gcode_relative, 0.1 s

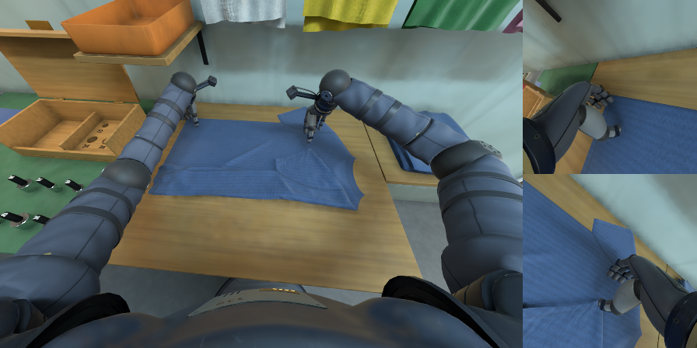R 604 -200 854, -21 3 -98, 97 -14 -21, 49, tips 15 15 124, 21 79 125, 4 79 125, -13 80 122, -28 81 109. L 746 254 829, 2 2 -100, -80 -60 -2, 49, tips 15 -15 124, 21 -79 125, 4 -79 125, -13 -80 122, -28 -81 110. Base. Head -3 54. Camera 123 -4 1291, 58 -3 -81, -5 -100 0

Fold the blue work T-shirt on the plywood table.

T1 G91 G1 X15.8 Y-2.7 Z0.4 A-0.2 B-1.7 C0.0 S49.5
T2 G91 G1 X0.0 Y0.0 Z0.0 A0.0 B0.0 C0.0 S48.9
